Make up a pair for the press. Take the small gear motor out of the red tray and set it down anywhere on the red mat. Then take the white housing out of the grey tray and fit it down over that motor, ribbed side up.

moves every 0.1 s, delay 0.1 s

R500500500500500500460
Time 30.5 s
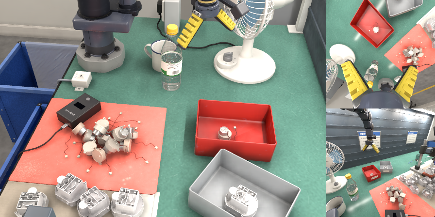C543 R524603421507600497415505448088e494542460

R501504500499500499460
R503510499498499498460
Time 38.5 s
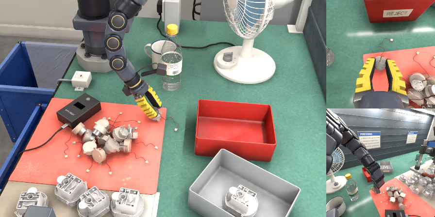C543 R494668432554583484472500404021e489586454

hold
hold
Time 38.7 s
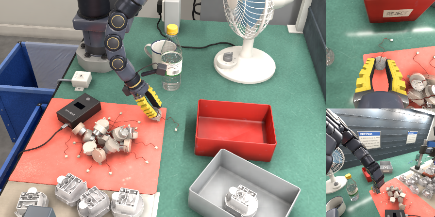C543 R494668432554583484472500404021e489586454

hold
hold
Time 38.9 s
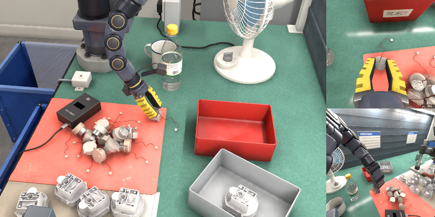C543 R494668432554583484472500404021e489586454

hold
R500501500
R499503500
R498504500
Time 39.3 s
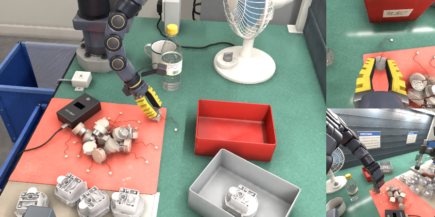C543 R494669433554583484472500404021e489587454

R497504501
R498504501
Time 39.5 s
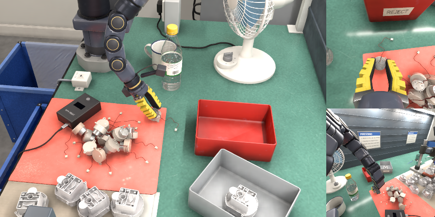C543 R494669432554583484472500404021e489588453

R499504500
R500500500
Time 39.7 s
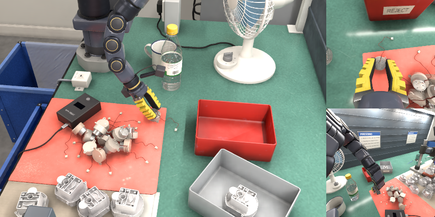C543 R493670433554582484472500404021e489588453

R500499500500500501504
R500500500
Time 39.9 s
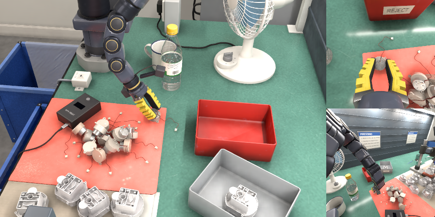C543 R493670433554583484472500404021e489588453

hold
hold
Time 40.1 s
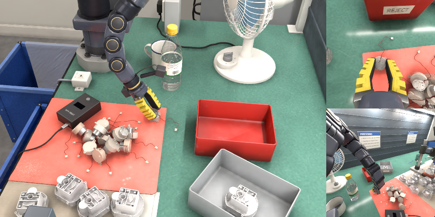C543 R493670433554583484472500404021e489588454

hold
R500500500500500500530
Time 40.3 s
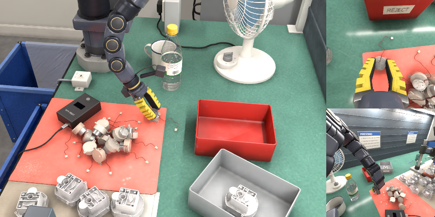C543 R493670433554583484472500404021e489588453

hold
hold
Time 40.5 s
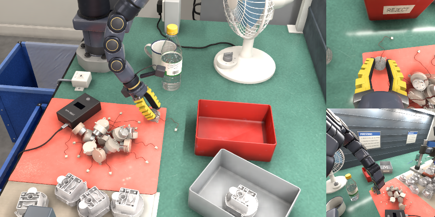C543 R493670433554583484472500404035e489588453

hold
hold
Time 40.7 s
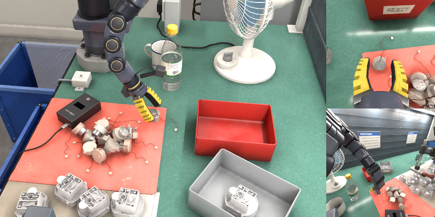C543 R493670433554583484472500404048e489588453

hold
R501493499
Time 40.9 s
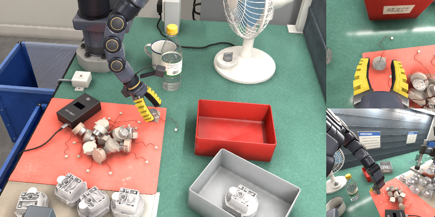C543 R493670433554583484472500404048e489588453

R503485495500502500500
R510478486500504499500
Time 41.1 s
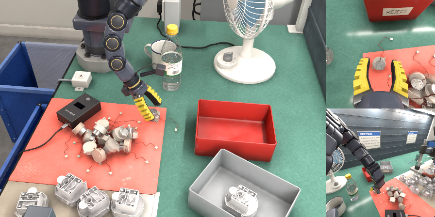C543 R493668432554583484471500404048e489587454

R518474476499505499524
R525477468499505499500
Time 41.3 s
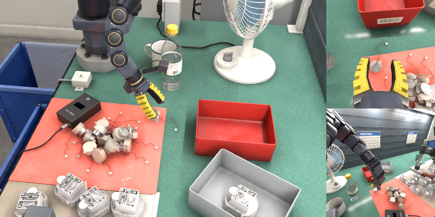C543 R496662428554582482468500405048e489582454

R528481462499506498500e495477482
R530484459499506498500
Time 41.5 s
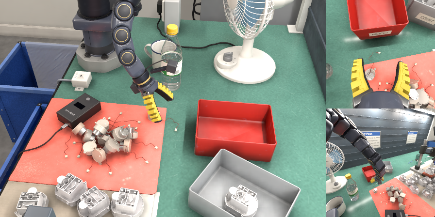C543 R503657420554582479464500407072e489576452

R530487457499506498500
R531488457498506498500
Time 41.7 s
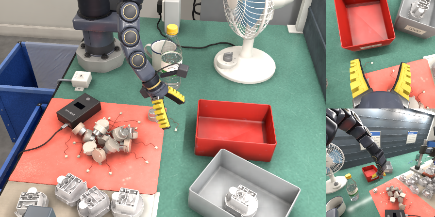C543 R509654411554581477460500408073e487572447

R531488458498506498500
R532489459499506498500
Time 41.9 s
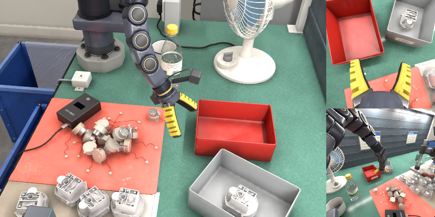C543 R516651402554580473456500410073e487571442

R532489458499506498500
R531494459499505498500
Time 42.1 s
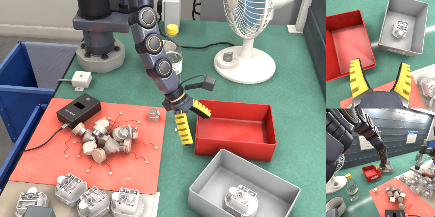C543 R523648392554579470452500412073e486571437

R530498460498505497500
R531506461498506497500
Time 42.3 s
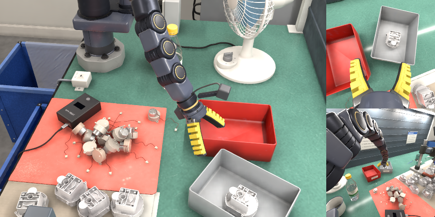C543 R529647383554578468449499414073e487573431

R532513461499506497500
R527519465499505497500
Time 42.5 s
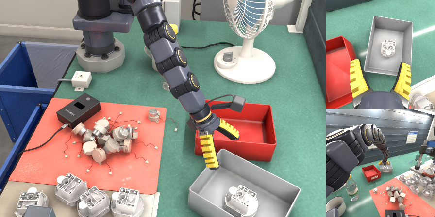C543 R536648374554576464445500417073e488579426

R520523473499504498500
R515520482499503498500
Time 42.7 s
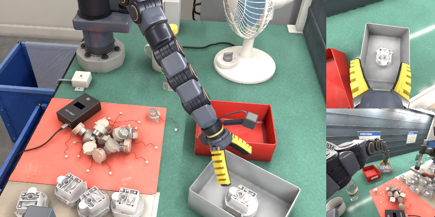C543 R541652367554575462442500419073e491588421

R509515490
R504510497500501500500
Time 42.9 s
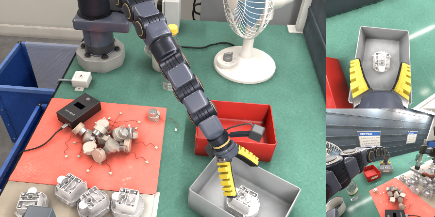C543 R544656363554574460440500420073e493596420

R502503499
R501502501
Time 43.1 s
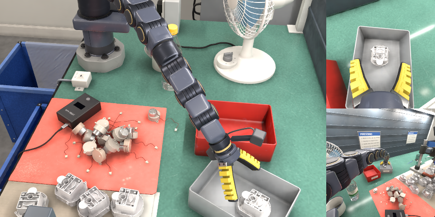C543 R544657362553574459439500421073e494599419

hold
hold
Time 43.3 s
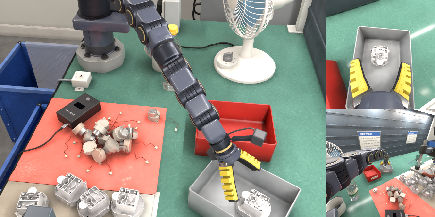C543 R545657362553574459439500421073e494599419

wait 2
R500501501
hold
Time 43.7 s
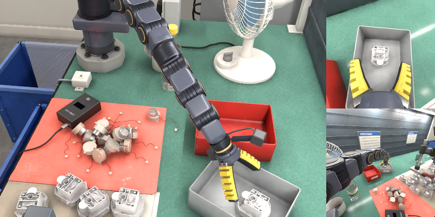C543 R544657362553574459439500421073e494599419

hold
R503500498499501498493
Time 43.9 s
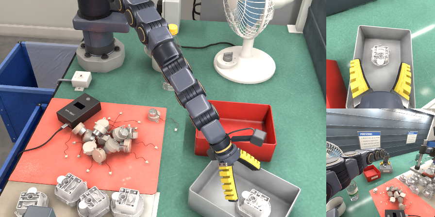C543 R545657362553574459439500421073e494599419

R507499495497503497500
R511500491495505495500
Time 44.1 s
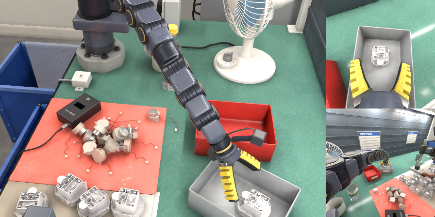C543 R545657362554573459439500421069e494600419

R515503489494507492500
R514511490494506493500
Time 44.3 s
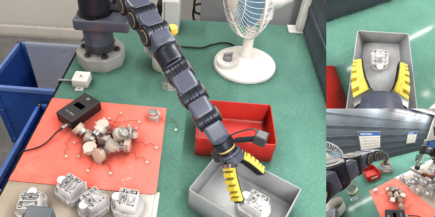C543 R547657360555570454436500423067e496602420

R510518492496504496500
R504520496
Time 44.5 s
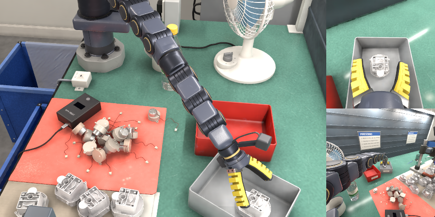C543 R551659358556565449432501426067e498608421

R501516498
R500511499499500500500
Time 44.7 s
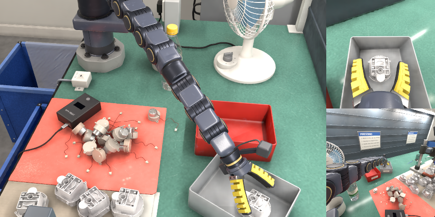C543 R552664357556563447431500427067e499615422

R501506499
R501504500
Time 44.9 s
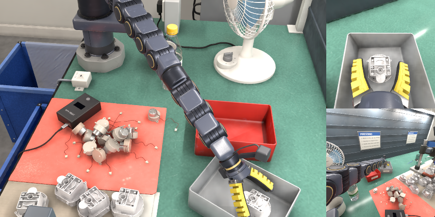C543 R552666357556563447431500427067e499619422

hold
hold
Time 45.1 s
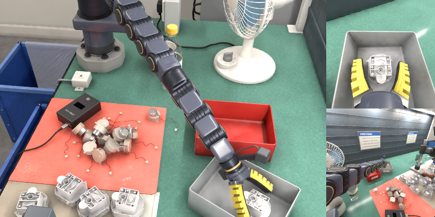C543 R552668357556563447431500427067e499621423

R500499500500500500461
hold
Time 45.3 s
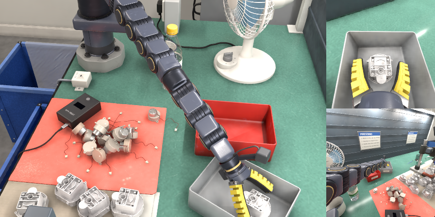C543 R552667357556563447431500427067e499621423

hold
hold
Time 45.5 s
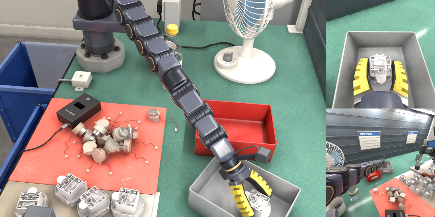C543 R552667357556563447431500427042e499620423

hold
hold
R499494501500499500500
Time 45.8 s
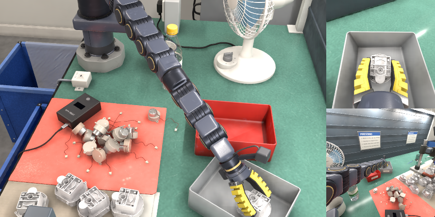C543 R552667357556563447431500427042e499620422

R498485502500497500500
R496474505501494500500e493462494
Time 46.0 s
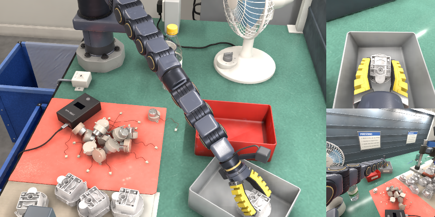C543 R552666357557563447432500427042e499618422

R495463509501492499500
R489460514500490500500
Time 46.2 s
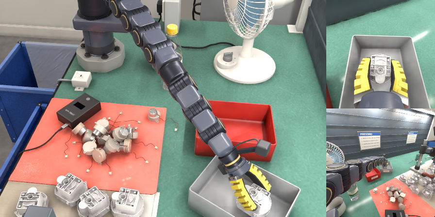C543 R551661358559563450435500424042e497610421

R484463520500488500500e477450500
R478472527501488500500e477456506
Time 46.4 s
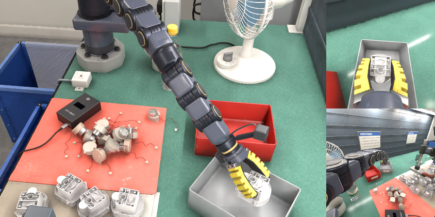C543 R549652361563563454441500420042e493599419

R474481532501489500500e478462512
R471490537501489500500e481471516
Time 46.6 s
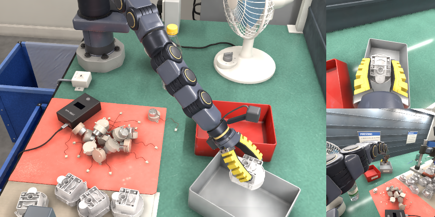C543 R544645367567563460448500415042e487589421

R470496540501489500500e484478521
R468500541500489500500e488483523
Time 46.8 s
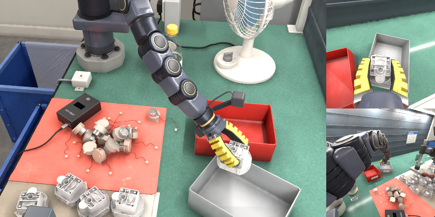C543 R538643375570563465455500411042e483582424

R468501541500489500500
R469501541501489500500
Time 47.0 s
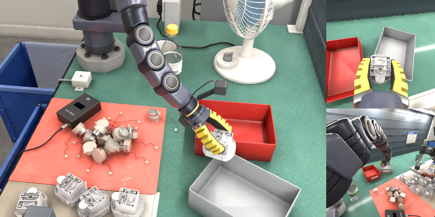C543 R531644384572563471462500407042e481578430

R470502541501489499500e497491517
R470502541501489499500e497493515
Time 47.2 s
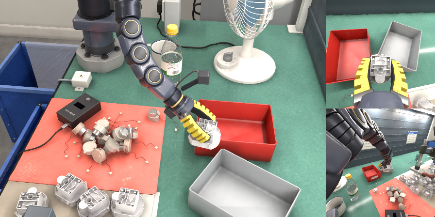C543 R523644393574563476470500405042e480576435

R471502542501489500500e497496516
R471504541501489500500e496500514
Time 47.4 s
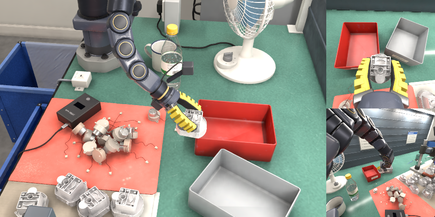C543 R516645402575563482477500403042e479574439

R471508541501488499500e491502506
R472513541501488499500e490508502
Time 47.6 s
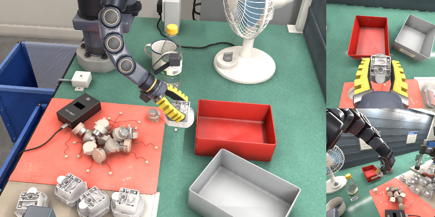C543 R509645410576563488484500401042e478574442

R474519540501488500500e489513498
R478521534501489500500e488516494
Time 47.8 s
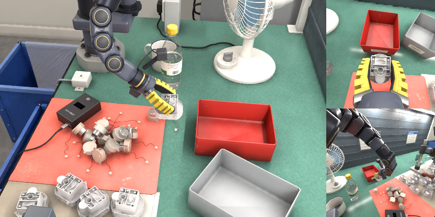C543 R502648419577563494493500400042e476575443

R482522527501491499500e490519495
R488518519500493499500e492517496
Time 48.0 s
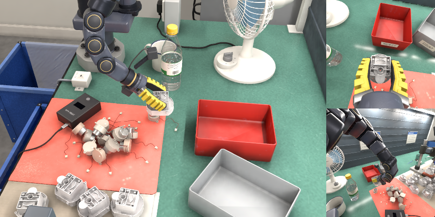C543 R497653427577564500501500400042e473578442

R493512512500495500500e493510495
R496507506e495505496
